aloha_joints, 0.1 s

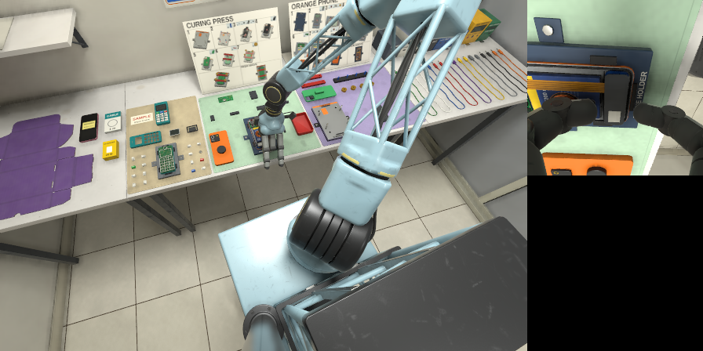R joints 53 44 48 132 -55 27 -135, 522 -51 33, 1 17 -99, -99 12 1, 35, tips 0 -30 158, 30 123 158, 0 29 160, -30 125 157. Torso joints 502. Base. Camera -1 178 831, 42 -18 -89, -39 -92 0
[0.929, 0.774, 0.841, 2.307, -0.955, 0.473, -2.361, 0.23, 0.000, -0.030, 0.158, 0.030, 0.123, 0.158, 0.000, 0.029, 0.160, -0.030, 0.125, 0.157, 0.502, 0.000, 0.000, 0.000]

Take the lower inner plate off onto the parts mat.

[0.926, 0.779, 0.833, 2.307, -0.960, 0.460, -2.352, 0.18, 0.000, -0.028, 0.158, 0.030, 0.125, 0.156, 0.000, 0.024, 0.160, -0.030, 0.125, 0.157, 0.502, 0.000, 0.000, 0.000]
